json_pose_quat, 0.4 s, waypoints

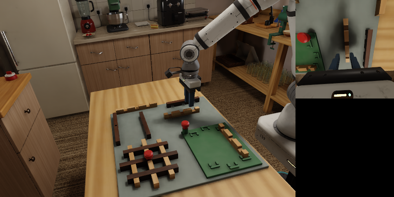R 450 -187 82, 0 1 -100, 3 -100 -1, 32. Base. Camera 744 516 554, -14 -85 -51, -97 21 -9
{"arm": {"position": [0.450, -0.187, 0.082], "rotation": [0.004, -1.000, -0.016, 0.000], "gripper": 0.032}, "base": [0.000, 0.000, 0.000]}

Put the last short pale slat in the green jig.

{"arm": {"position": [0.454, -0.197, 0.070], "rotation": [-0.001, -1.000, 0.000, 0.000]}}
